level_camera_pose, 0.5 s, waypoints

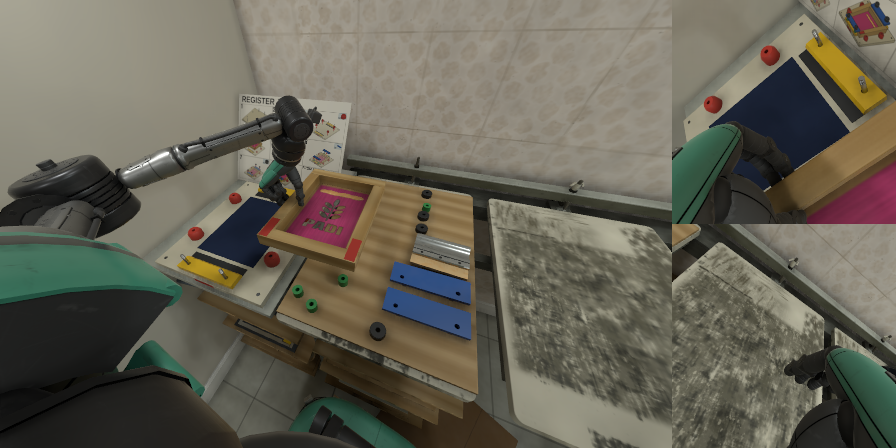R 509 329 87, 2 100 0, 50 -1 87, 96, tips 15 -12 123, 21 106 124, 4 106 125, -13 107 122, -28 104 102. L -127 362 448, 23 97 -10, 90 -25 -36, 24, tips 16 -26 125, 22 -66 125, 5 -66 125, -10 -43 56, -22 -42 51. Base. Head 30 38. Camera 1285, -3 71 71, 100 5 0
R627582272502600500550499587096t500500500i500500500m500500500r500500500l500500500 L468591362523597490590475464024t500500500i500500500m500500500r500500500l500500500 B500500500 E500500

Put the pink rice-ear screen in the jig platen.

L442590366525596489589472465009t502463484i499517494m500517493
